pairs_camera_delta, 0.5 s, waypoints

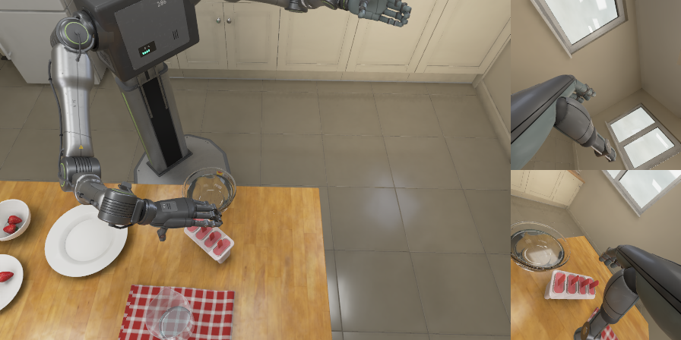R -189 164 1028, 18 62 77, 92 -39 10, 114, tips 18 -27 139, 25 138 140, 5 139 140, -15 139 136, -33 136 113. L 388 -477 1075, 2 72 -70, -100 6 4, 114, tips 18 13 147, 25 -124 148, 5 -124 149, -15 -125 145, -33 -123 122. Camera 1138, 0 -57 -82

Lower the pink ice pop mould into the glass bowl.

R: position x=+20 y=-23 z=+34 rotation rx=-13.1 ry=-14.7 rz=-20.3 thumb thumb_x=+0 thumb_y=-1 thumb_z=+0 index index_x=+0 index_y=+0 index_z=-1 middle middle_x=+0 middle_y=+0 middle_z=+0 ring ring_x=+0 ring_y=+0 ring_z=+0 little little_x=+0 little_y=+1 little_z=-1 | L: position x=+0 y=+0 z=+0
